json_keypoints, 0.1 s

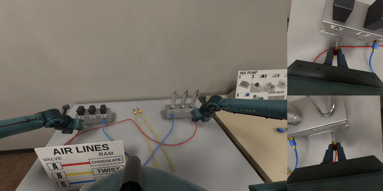R 468 -378 62, 27 -1 -96, -1 -100 1, 14. L 471 347 61, 36 0 -93, -1 -100 -1, 14. Base. Camera 115 -8 579, 77 -7 -63, -9 -100 0
{"right": {"points": [436.0, -376.2, 177.5, 468.4, -360.7, 61.7, 468.2, -394.3, 62.1]}, "left": {"points": [427.0, 347.1, 173.2, 470.4, 330.4, 61.3, 470.8, 364.2, 61.6]}, "base": [0.0, 0.0, 0.000]}

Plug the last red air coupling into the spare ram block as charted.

{"right": {"points": [438.8, -378.4, 179.5, 471.1, -369.7, 63.8, 471.1, -389.9, 64.0]}, "left": {"points": [430.4, 351.6, 174.2, 473.9, 342.0, 62.4, 474.1, 362.0, 62.5]}, "base": [-0.1, 0.0, 0.000]}
